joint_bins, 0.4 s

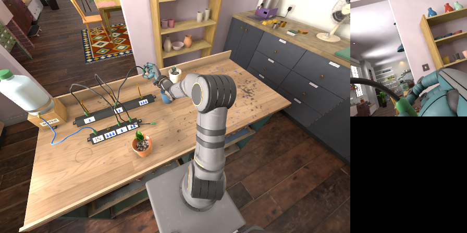R joints 30 27 23 111 -32 -52 74, 635 18 229, 66 72 -20, 72 -54 43, 3, tips 16 27 90, 17 48 92, 5 38 53. Torso joints 527. Base. Head -25 52. Camera 8 127 632, 56 -26 -79, -42 -91 0

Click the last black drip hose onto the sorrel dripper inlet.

108 164 130 120 179 129 110 0 129 135 123 130 122 122 128 128 128 128 128 128 128 128 128
